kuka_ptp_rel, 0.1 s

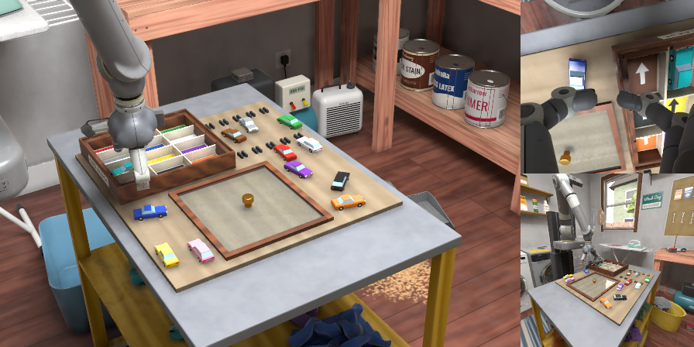R joints 42 24 40 142 -39 25 -55, 406 -6 84, 2 7 -100, 25 97 7, 22, tips 0 -24 158, 30 120 161, 0 22 161, -30 123 159. Torso joints 770. Base. Camera -33 -1313 914, 42 74 -52, 86 -51 -4

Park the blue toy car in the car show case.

PTP_REL {A1 -1.23, A2 0.85, A3 -2.94, A4 -0.11, A5 -1.24, A6 -1.34, A7 1.66}
GRIP(22.6)
SET_ring({ring_x 0.0, ring_y 0.9, ring_z -1.3})
